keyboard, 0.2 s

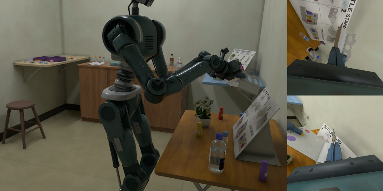R 477 215 1238, 85 36 39, 53 -51 -68, 1. L 458 251 1382, 46 45 -76, 46 -86 -23, 1. Base. Camera 576, 1 25 97, 100 -2 0

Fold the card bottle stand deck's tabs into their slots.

R> a1 f4 w4 k12 q6 l5 x1 L> d8 r10 s5 i6 e3 j4 x1
